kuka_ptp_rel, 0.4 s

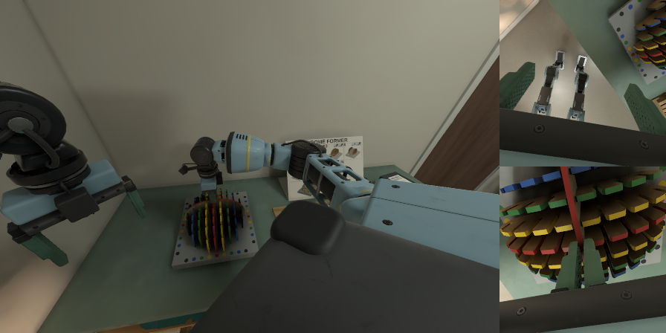R joints 89 49 -75 90 79 -93 -12, 521 -316 164, 0 -1 -100, 78 -63 0, 5. L joints 115 6 -78 86 -81 104 -98, 431 -31 358, 0 0 -100, 0 -100 0, 110. Torso joints 484. Base. Head -49 34. Camera 115 -66 624, 54 -62 -56, -75 -66 0

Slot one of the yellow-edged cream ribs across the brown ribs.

R: PTP_REL {A1 0.58, A2 0.08, A3 -0.48, A4 0.06, A5 0.36, A6 0.04, A7 0.08}
R: GRIP(20.5)
